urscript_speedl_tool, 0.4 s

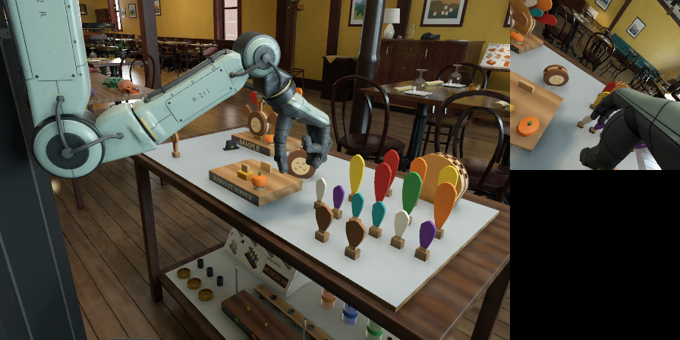R 100 272 717, 0 100 -2, 87 1 50, 60, tips 20 16 149, 31 96 150, 8 96 150, -13 49 80. Base. Camera 420, 0 38 93, 100 -1 0

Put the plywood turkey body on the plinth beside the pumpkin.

speedl(in_tool([0.031, 0.026, 0.002, 0.00, 0.00, -0.13]), a=5)
rq_move(135)
set_thumb([0.000, 0.010, 0.000])
set_index([0.000, -0.004, 0.000])
set_middle([0.000, -0.004, 0.000])
set_ring([0.000, 0.000, 0.000])
set_base([-0.001, 0.000, 0.002])
